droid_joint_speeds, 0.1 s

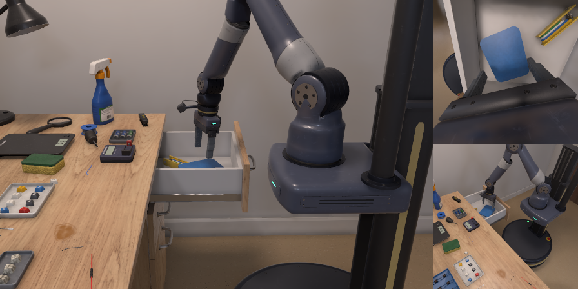R joints 49 50 100 11 28 -80, 347 -294 128, 10 3 -99, 36 -93 1, 91. Torso joints 421. Camera 365 1054 683, -4 -93 -37, -100 4 1

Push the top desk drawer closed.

[0.77, -0.38, 0.40, 1.31, 0.15, -1.56, 0.53, 0.000]
